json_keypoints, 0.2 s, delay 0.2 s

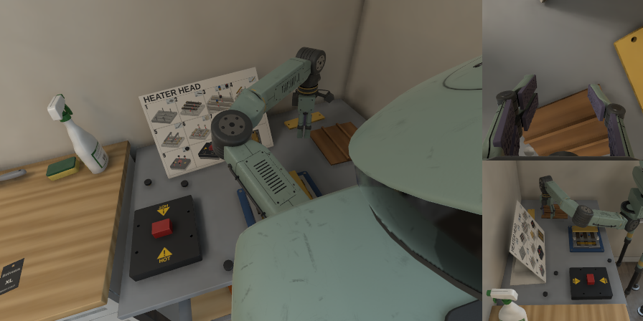R 739 -168 925, -1 0 -100, 89 -46 -1, 66. Base. Camera 106 176 1459, 71 -10 -69, -25 -96 -11
{"arm": {"points": [740.1, -168.7, 1044.7, 700.6, -148.1, 925.2, 777.1, -188.1, 924.2]}, "base": [0.0, 0.0, 0.000]}

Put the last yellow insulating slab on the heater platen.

{"arm": {"points": [827.7, -215.3, 1029.8, 785.0, -210.9, 909.7, 870.9, -219.8, 909.9]}, "base": [0.1, 0.0, 0.000]}
